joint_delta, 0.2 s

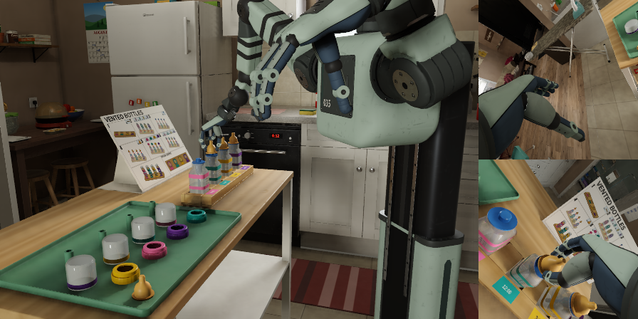R joints 151 41 -67 116 -36 13 -38, 289 -572 157, -1 0 -100, 87 -50 0, 26, tips 13 19 104, 20 58 106, 6 57 105, -8 34 55. L joints 153 -8 -77 119 -69 -18 -21, 386 407 395, 0 0 -100, -100 0 0, 81, tips 13 10 103, 18 -89 104, 3 -90 105, -11 -90 102. Torso joints 792. Base. Camera 571 820 442, -26 -94 -23, -96 27 -1

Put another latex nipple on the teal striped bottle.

R484483537524570557607497t500502500i500499499m500500500r500500500 B500500500
